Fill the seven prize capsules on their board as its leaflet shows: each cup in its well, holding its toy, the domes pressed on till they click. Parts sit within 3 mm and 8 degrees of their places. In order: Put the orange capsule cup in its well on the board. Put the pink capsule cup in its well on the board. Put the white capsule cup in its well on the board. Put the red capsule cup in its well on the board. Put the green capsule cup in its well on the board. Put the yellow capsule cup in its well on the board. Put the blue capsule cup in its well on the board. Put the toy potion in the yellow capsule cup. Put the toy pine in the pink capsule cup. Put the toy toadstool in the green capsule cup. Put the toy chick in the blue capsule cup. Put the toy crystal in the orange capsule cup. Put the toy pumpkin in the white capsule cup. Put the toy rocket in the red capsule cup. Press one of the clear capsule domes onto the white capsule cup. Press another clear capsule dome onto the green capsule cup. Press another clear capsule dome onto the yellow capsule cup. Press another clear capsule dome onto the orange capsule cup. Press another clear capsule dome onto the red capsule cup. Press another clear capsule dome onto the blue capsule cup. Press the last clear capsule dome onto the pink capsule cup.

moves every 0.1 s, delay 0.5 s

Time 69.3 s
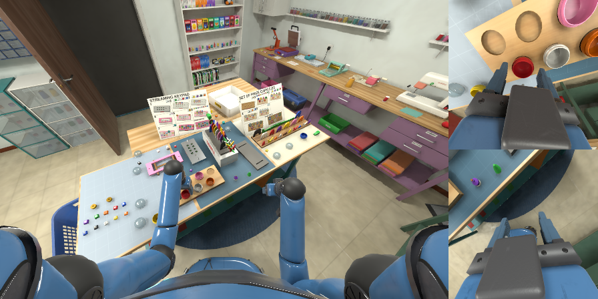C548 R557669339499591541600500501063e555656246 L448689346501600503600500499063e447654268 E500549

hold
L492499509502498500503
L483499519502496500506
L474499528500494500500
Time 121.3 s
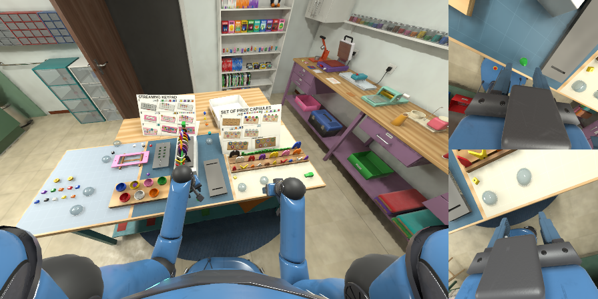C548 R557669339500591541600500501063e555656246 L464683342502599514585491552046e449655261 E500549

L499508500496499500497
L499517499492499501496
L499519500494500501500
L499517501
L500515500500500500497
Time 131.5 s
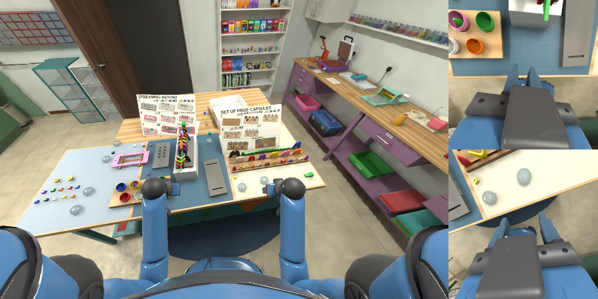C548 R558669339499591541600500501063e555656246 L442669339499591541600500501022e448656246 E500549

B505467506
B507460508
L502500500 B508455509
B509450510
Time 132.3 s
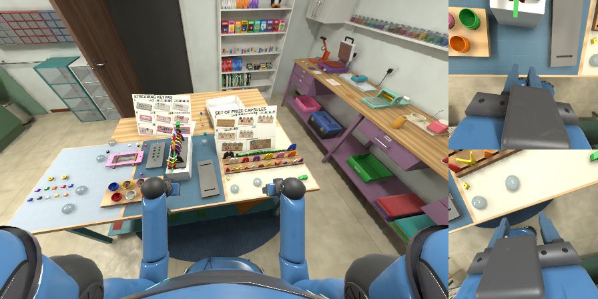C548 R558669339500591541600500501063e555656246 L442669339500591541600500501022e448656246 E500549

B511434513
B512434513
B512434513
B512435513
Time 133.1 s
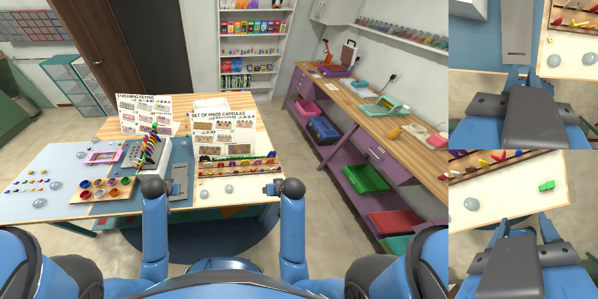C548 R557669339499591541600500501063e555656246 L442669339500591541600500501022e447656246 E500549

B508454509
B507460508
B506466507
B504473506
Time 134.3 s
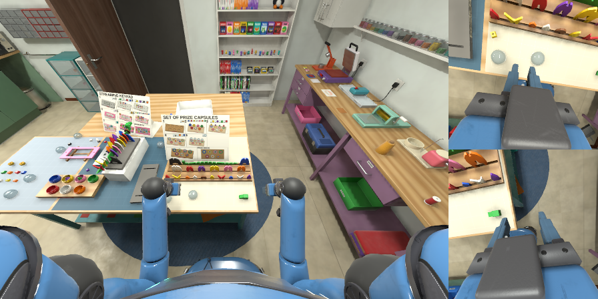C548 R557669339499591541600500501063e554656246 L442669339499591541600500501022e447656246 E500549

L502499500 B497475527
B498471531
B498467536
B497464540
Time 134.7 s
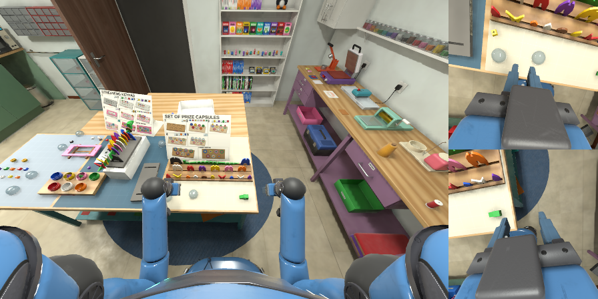C548 R558669339500591541600500501063e556656246 L443669339500591541600500501022e449656246 E500549

B497460544
B497457547
B497453551
B497451554
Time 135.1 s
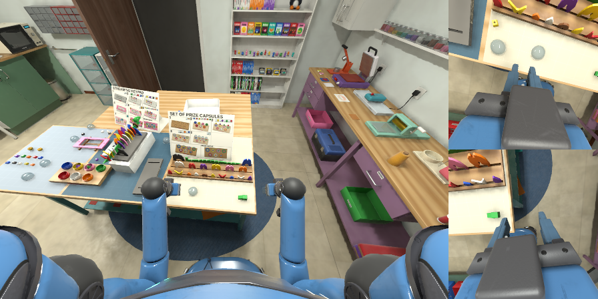C548 R558669339500591541600500501063e555656246 L442669339500591541600500501022e448656246 E500549

B498448556
B497446558
B497445560
B497444562
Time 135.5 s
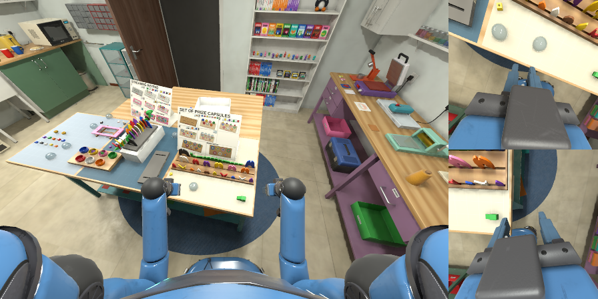C548 R558669339500591541600500501063e557656247 L442669339500591541600500501022e450656245 E500549

B497442563
B497441565
B498441565
B497441564
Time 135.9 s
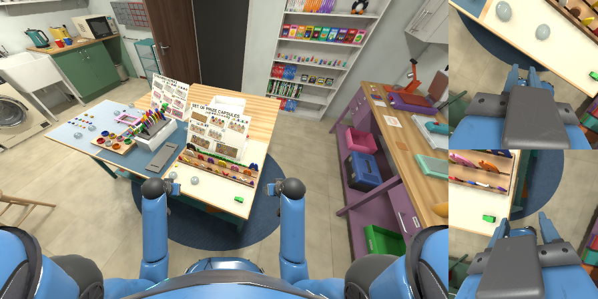C548 R558669339500591541600500501063e558656247 L442669339500591541600500501022e450656245 E500549

B497442563
B497443563
B497443563
B497445561
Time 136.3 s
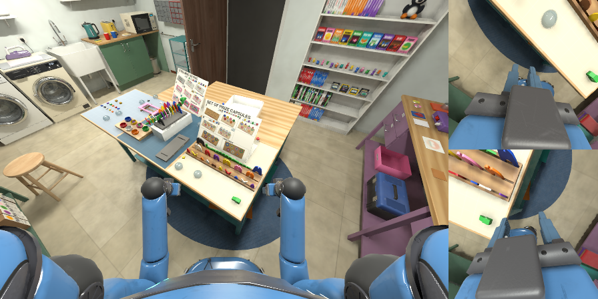C548 R558669339500591541600500501063e555656246 L442669339500591541600500501022e448656247 E500549

B497447558
B497449555
B497451553
B498454550
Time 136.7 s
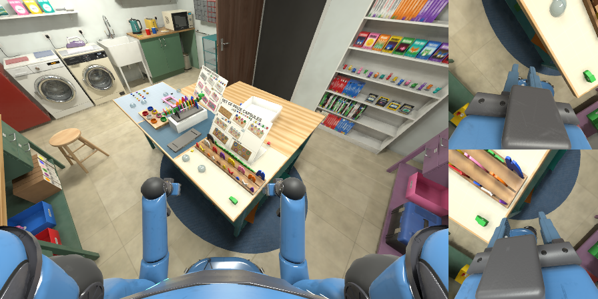C548 R557669339499591541600500501063e555656246 L442669339500591541600500501022e447656246 E500549

B497458547
B497461543
B497464539
B498468535
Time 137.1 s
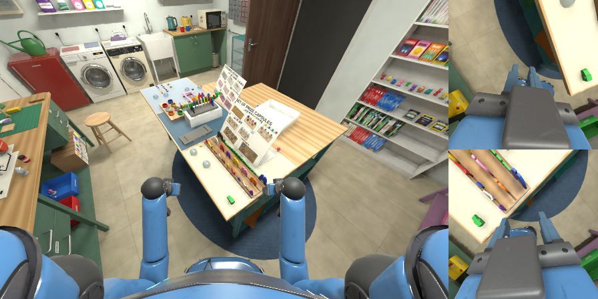C548 R557669339499591541600500501063e555656246 L442669339500591541600500501022e447656246 E500549

B498473530
B498477526
B498481521
B499485516
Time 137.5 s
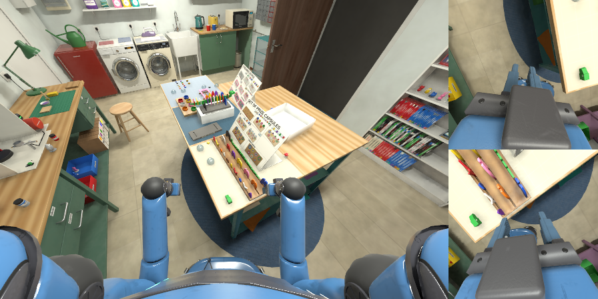C548 R557669339499591541600500501063e554656246 L442669339500591541600500501022e447656246 E500549

B499489511
B499494506
hold
hold
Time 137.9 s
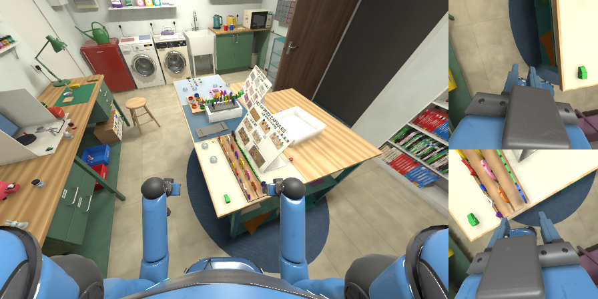C548 R557669339499591541600500501063e554656246 L442669339499591541600500501022e447656246 E500549

hold
hold
hold
hold
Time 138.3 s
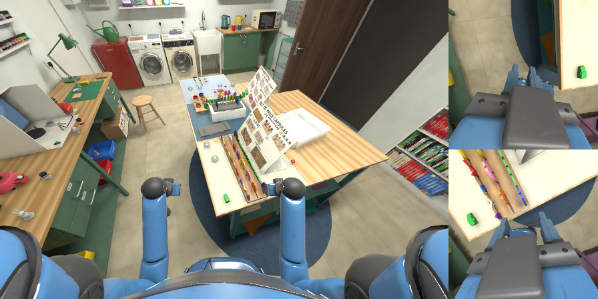C548 R557669339499591541600500501063e554656246 L442669339499591541600500501022e447656246 E500549

B500499500
B500496502
B500491504
B500486506
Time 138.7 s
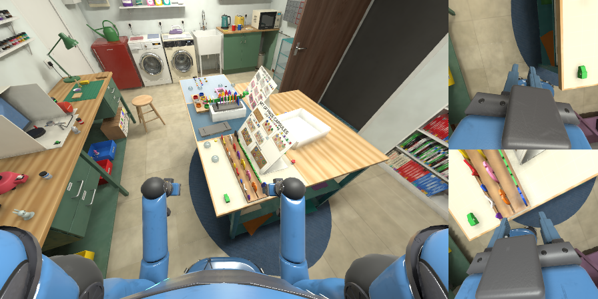C548 R558669339500591541600500501063e555656246 L442669339500591541600500501022e448656246 E500549

B500480508
B500475510
B500471512
B500467514
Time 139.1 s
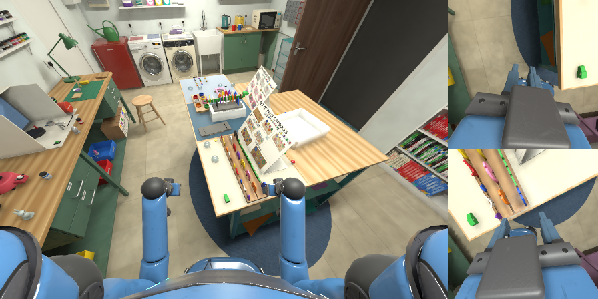C548 R558669339500591541600500501063e555656246 L442669339500591541600500501022e448656246 E500549

B500462516
B500458517
B500454519
B500451520
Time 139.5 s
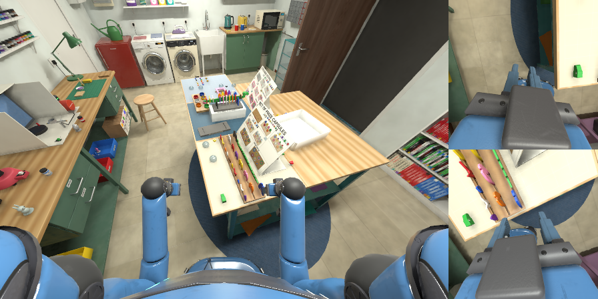C548 R558669339500591541600500501063e555656246 L442669339500591541600500501022e448656246 E500549

B500448521
B501446523
B501444524
B501441524
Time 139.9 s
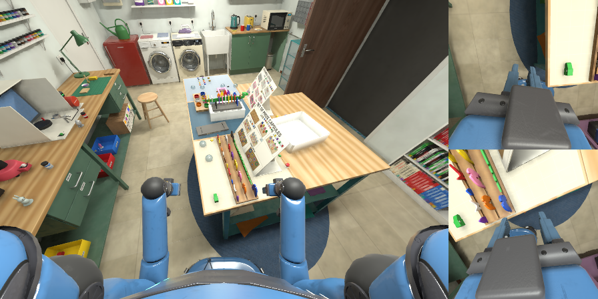C548 R558669339500591541600500501063e556656246 L443669339500591541600500501022e448656246 E500549

B500439525
B501438526
B501439525
B501438525
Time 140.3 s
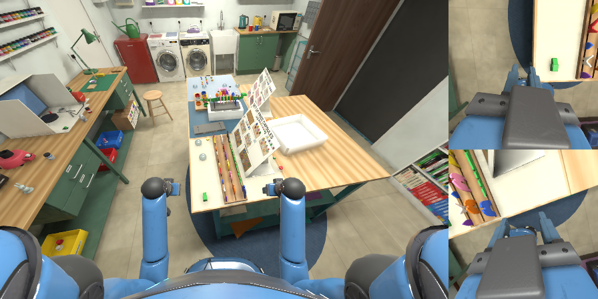C548 R558669339499591541600500501063e555656246 L442669339500591541600500501022e447656246 E500549

B500438526
B501439526
B501440525
B500441524
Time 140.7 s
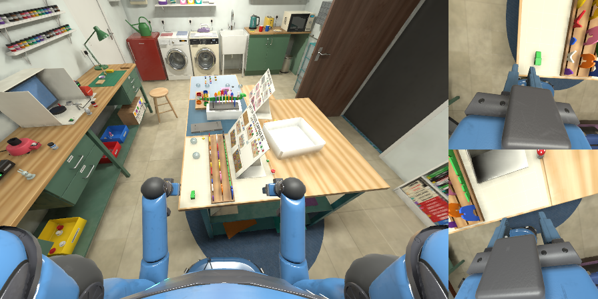C548 R558669339500591541600500501063e555656246 L442669339500591541600500501022e447656246 E500549

B500443524
B501446523
B501448521
B500451520
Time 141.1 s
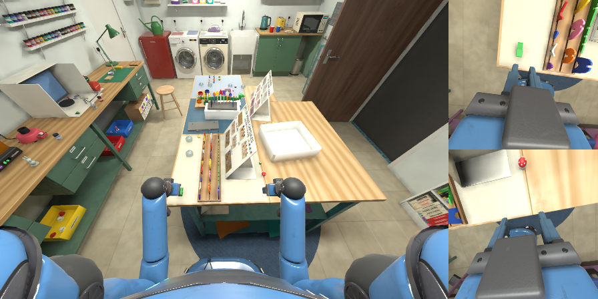C548 R558669339499591541600500501063e555656246 L442669339500591541600500501022e447656246 E500549

B500455519
B500459517
B500462515
B500466514
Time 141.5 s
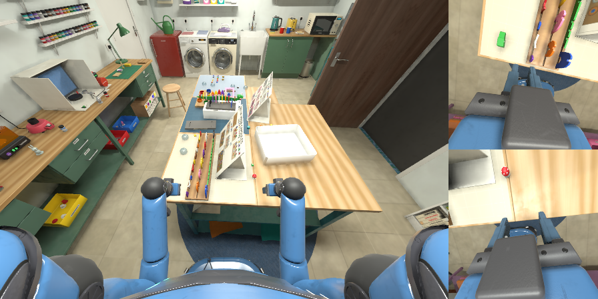C548 R557669339499591541600500501063e554656246 L442669339499591541600500501022e447656246 E500549

B500471512
B500476510
B500481508
B500486506
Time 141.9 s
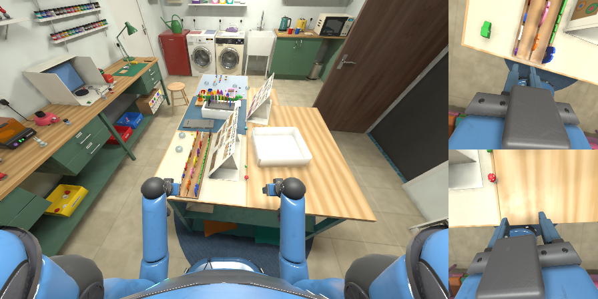C548 R557669339499591541600500501063e554656246 L442669339499591541600500501022e447656246 E500549

B500491504
hold
hold
hold
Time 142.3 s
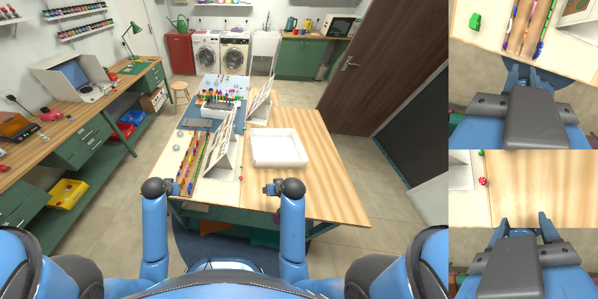C548 R557669339499591541600500501063e554656246 L442669339499591541600500501022e447656246 E500549

hold
hold
hold
R493502508498495499497
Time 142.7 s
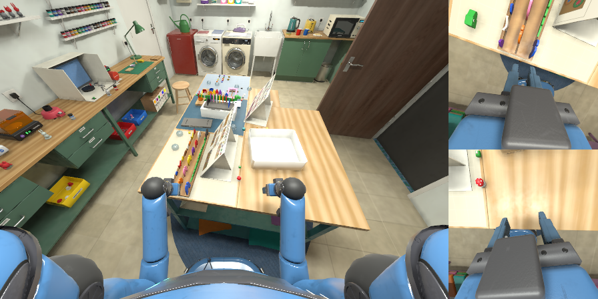C548 R557669339499591541600500501063e554656246 L442669339499591541600500501022e447656246 E500549

R484504516495490498500
R477506521493486497500
R475507524492484496500
R474508526492484496493
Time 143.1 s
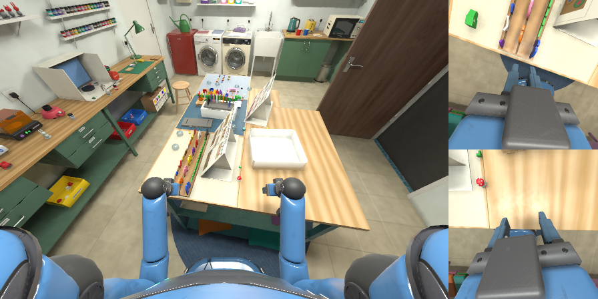C548 R558669339500591541600500501063e555656246 L442669339500591541600500501022e448656246 E500549

R474507526492484496490
R474507526492484497500
R474507526492484497496
R473508527492484497500
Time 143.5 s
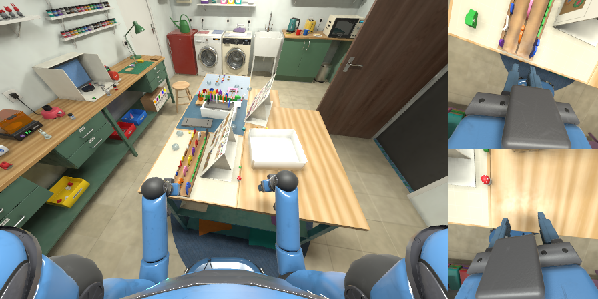C548 R551671345497594535599498514060e555656255 L442669339500591541600500501022e447656246 E500549

R473510528492484496500
R474514527491485497500
R476518524491486497500
R483519516494489498500
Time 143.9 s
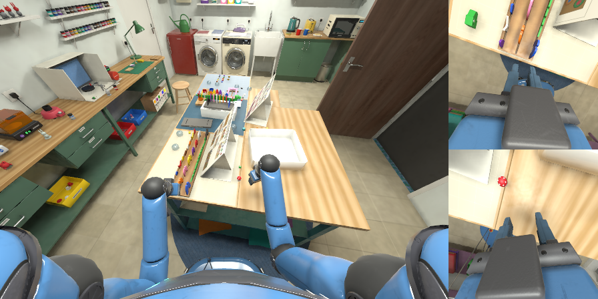C548 R540674356496597522592495539050e552653273 L442669339500591541600500501022e447656246 E500549

R491517509496492499500
R497511503
R500503500500499500500
hold
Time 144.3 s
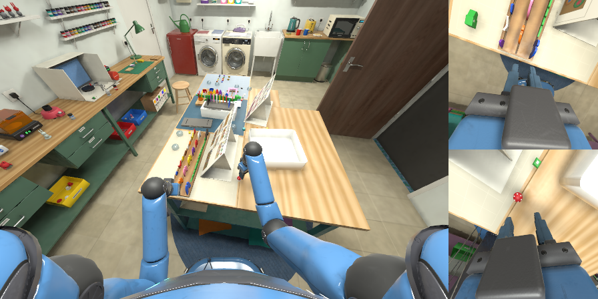C548 R528679368498600508580497560046e546646290 L442669339500591541600500501022e447656246 E500549

hold
R500508500500500500497
R500516499
R500518499
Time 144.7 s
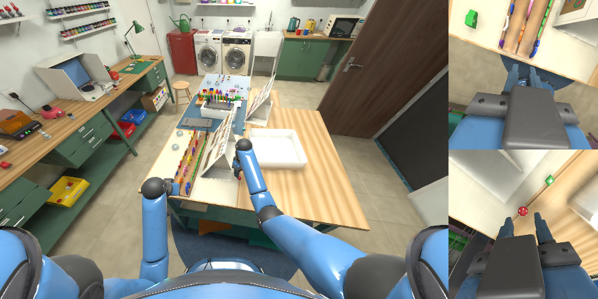C548 R523686373500600500572500570046e543642297 L442669339500591541600500501022e448656246 E500549

R500516499
R500514499500500500497
R500512500
R500507500
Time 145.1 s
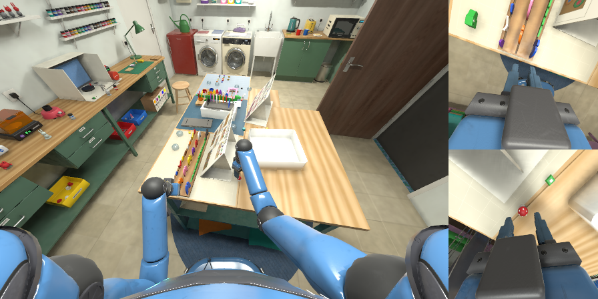C548 R523688373500600500572500570046e543642297 L442669339500591541600500501022e447656246 E500549

hold
hold
R500499500500500500497
R500499500500500500496
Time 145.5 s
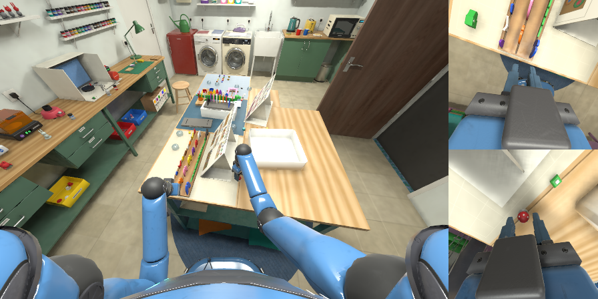C548 R523695373500600500572500570040e543643296 L442669339500591541600500501022e447656246 E500549

hold
R500500500500500500497
hold
R500500499500500500497
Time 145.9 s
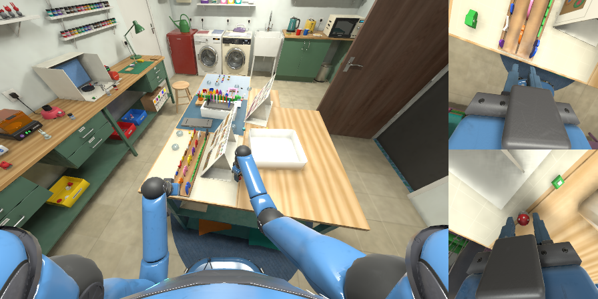C548 R523697373500600500572500570040e543643295 L442669339500591541600500501022e447656246 E500549

hold
R500500500500500500497
hold
R500499500500500500497
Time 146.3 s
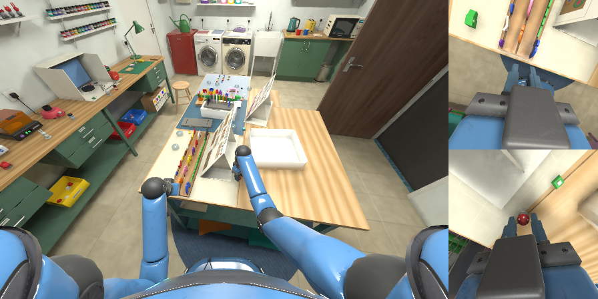C548 R523697373500600500572500570033e543643296 L442669339500591541600500501022e447656246 E500549

hold
R500500500500500500497
hold
hold
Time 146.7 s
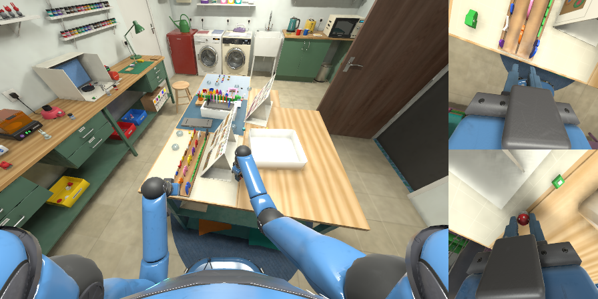C548 R523697373500600500572500570027e543643296 L442669339500591541600500501022e447656246 E500549

R500498500500500500496
R500491500500500500509
R500482500
R500473500
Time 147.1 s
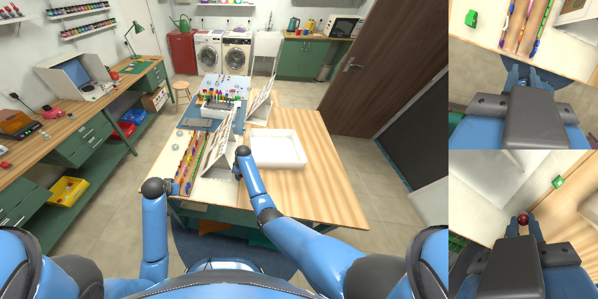C548 R523697373500600500572500570024e543643296 L442669339500591541600500501022e447656246 E500549

R500467499
R500470500
R500479500
R500489500
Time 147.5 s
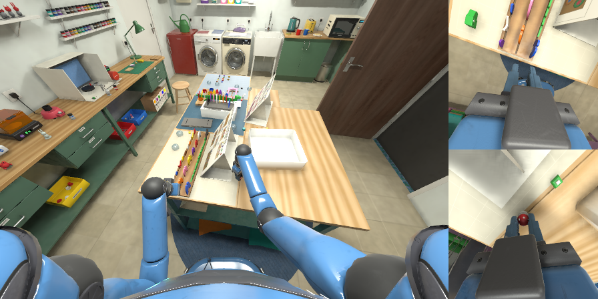C548 R523694373500600500572500570023e543643296 L442669339500591541600500501022e447656246 E500549

hold
hold
hold
R507497492503505501500
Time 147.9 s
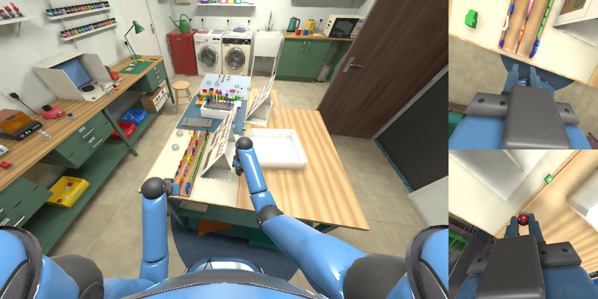C548 R523682373500600500572500570024e543642297 L442669339500591541600500501022e447656246 E500549

R515495483506509502500
R522494477508512503500
R525492475509514503500
R526492474508516503500
R526492474507516503500
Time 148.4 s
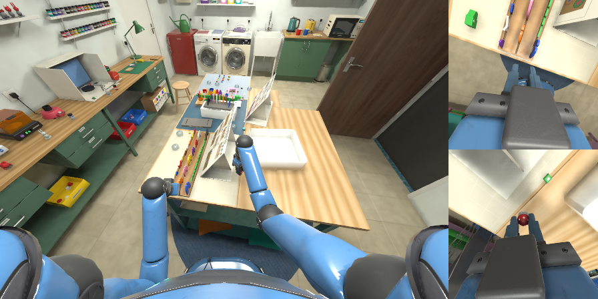C548 R523680373500600500572500570024e543641298 L442669339500591541600500501022e447656246 E500549

R526492474507516503500
R525492474508516503500
R525492475508515503500
R525493475508515503500
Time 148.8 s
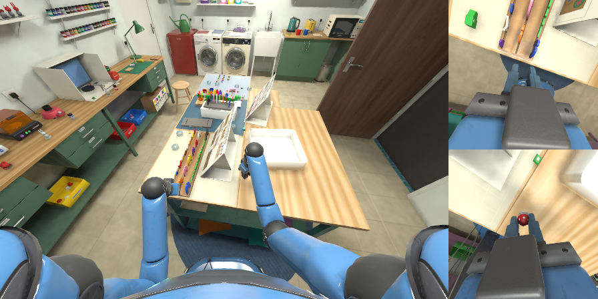C548 R532677364497599512583496556024e548649284 L442669339500591541600500501022e447656246 E500549

R524493476508516504500
R523493477507516504500
R520494481506513503500
R515495485505510502500
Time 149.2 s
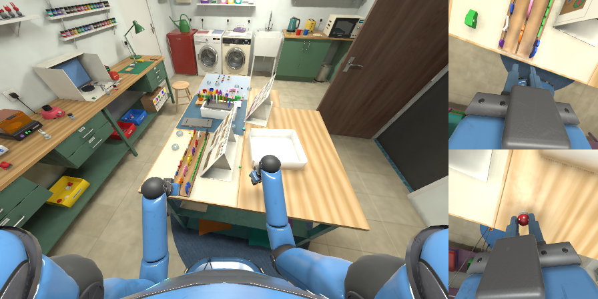C548 R543674352496597524594495534024e553654268 L442669339500591541600500501022e447656246 E500549

R508497492503506501500
hold
hold
hold
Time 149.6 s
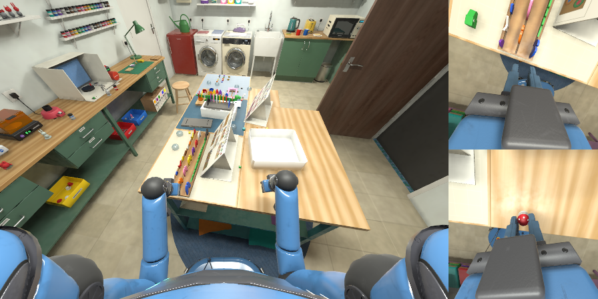C548 R554670342498593537600499510024e555656252 L442669339500591541600500501022e447656246 E500549

hold
hold
B500498500
B499493500
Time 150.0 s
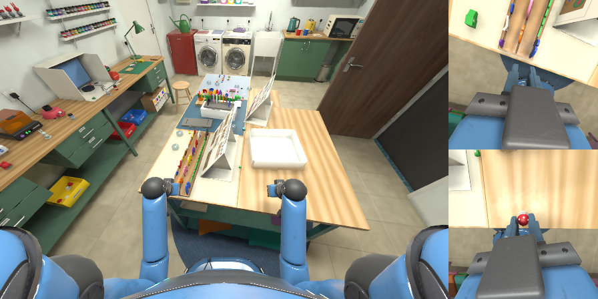C548 R558669338500591541600500500024e555656245 L442669339500591541600500501022e447656246 E500549

B499487500
B498483500
B498478500
B497473500
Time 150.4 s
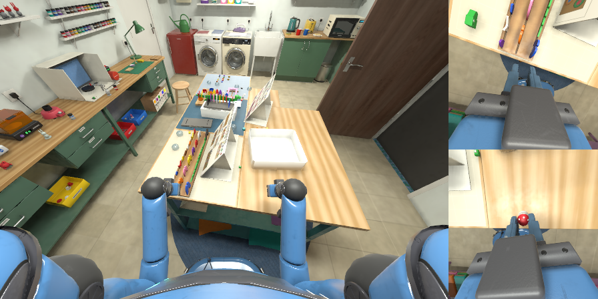C548 R558669338500591541600500500024e555656245 L442669339500591541600500501022e447656246 E500549

B497469500
B496465500
B496461500
B495457501
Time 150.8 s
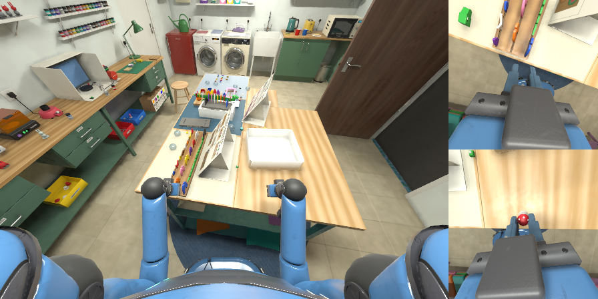C548 R558669338500591541600500500024e554656245 L442669339500591541600500501022e447656246 E500549

B495454501
B495451500
B494448500
B494446500
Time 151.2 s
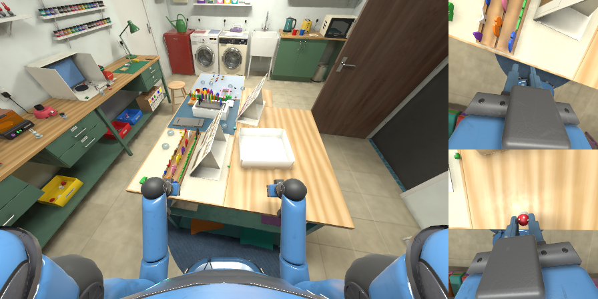C548 R558669338500591541600500500024e553656245 L443669339500591541600500501022e446656246 E500549

B494444500
B494443500
B494442500
B494442500
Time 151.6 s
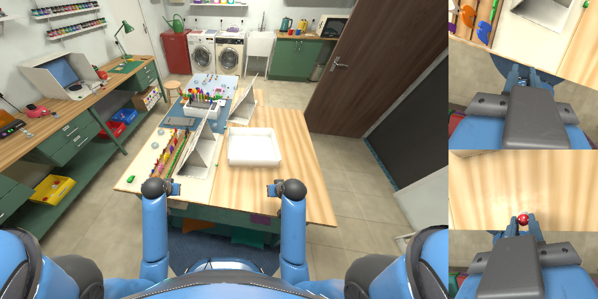C548 R558669338500591541600500500024e552656245 L442669339500591541600500501022e445656247 E500549

B494441500
B494442500
B494443500
B494444501
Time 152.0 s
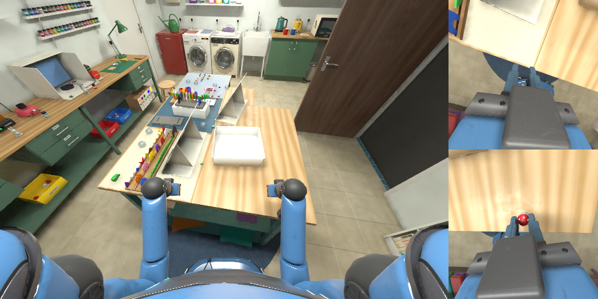C548 R558669338500591541600500500024e552656245 L442669339500591541600500501022e444656246 E500549

B494446501
B494448500
B495450500
B495453500
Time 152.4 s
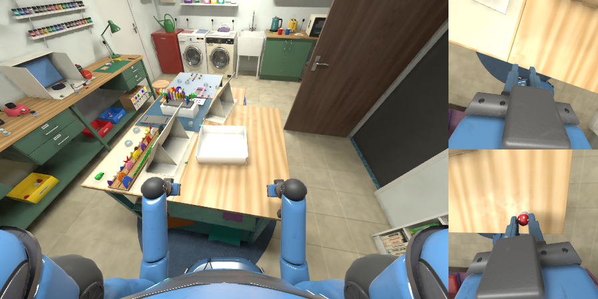C548 R558669338500591541600500500024e551656245 L442669339500591541600500501022e444656246 E500549

B495457500
B496460500
B496463500
B496468500
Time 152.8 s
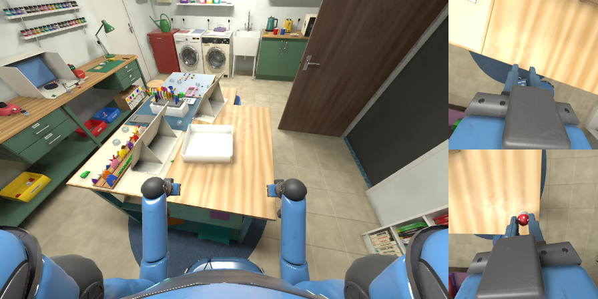C548 R558669338500591541600500500024e552656245 L442669339500591541600500501022e444656246 E500549

B497472500
B498477500
B498482500
B499487500
